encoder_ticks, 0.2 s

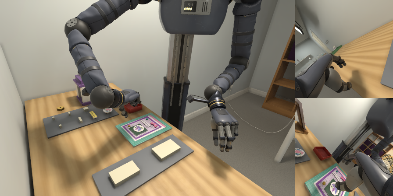R joints 39 50 -77 80 -67 96 49, 275 -265 122, -38 20 -90, -80 42 43, 65, tips 15 7 124, 24 86 125, 6 87 125, -10 40 66, -21 39 60. L joints -8 14 -42 95 119 42 -103, 444 72 74, 48 1 -88, -88 4 -48, 55, tips 15 -12 125, 24 -82 126, 6 -82 125, -10 -41 66, -21 -39 60. Torso joints 896. Base. Camera 883 -200 477, -89 1 -45, 0 100 2
2489,2621,1174,2962,1282,3146,2608,65,15,7,124,24,86,125,6,87,125,-10,40,66,-21,39,60,1954,2208,1568,3124,3405,2527,879,55,15,-12,125,24,-82,126,6,-82,125,-10,-41,66,-21,-39,60,896,0,0,2048

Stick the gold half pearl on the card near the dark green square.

done
